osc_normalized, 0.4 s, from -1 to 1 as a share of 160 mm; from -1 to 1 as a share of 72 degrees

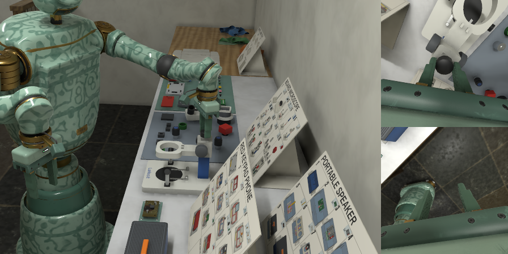R 436 -464 238, 0 0 -100, 0 -100 0, 53. L 616 79 192, 1 0 -100, -72 69 -1, 33. Base. Camera 1117 -1066 826, -39 81 -44, 89 45 3

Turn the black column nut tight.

[0.000, 0.000, 0.000, 0.000, 0.000, 0.000, 0.03, 0.004, -0.003, -0.002, -0.002, 0.003, -0.683, 0.55, 0.000, 0.000, 0.000]
